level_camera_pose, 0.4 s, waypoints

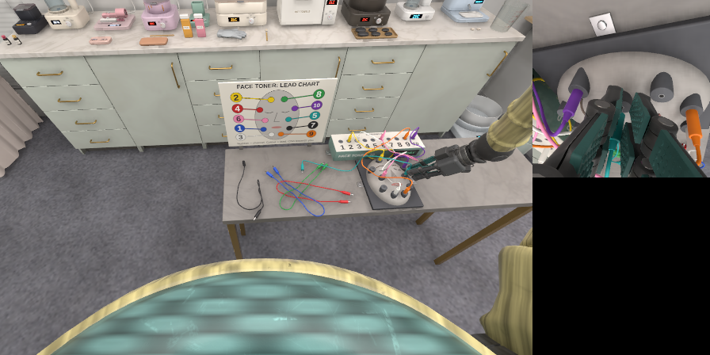R 537 715 558, -49 84 25, -44 0 -90, 11. Base. Camera 809, 0 80 60, 100 0 0
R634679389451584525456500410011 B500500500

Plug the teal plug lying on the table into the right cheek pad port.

R634680389451584524455500411006
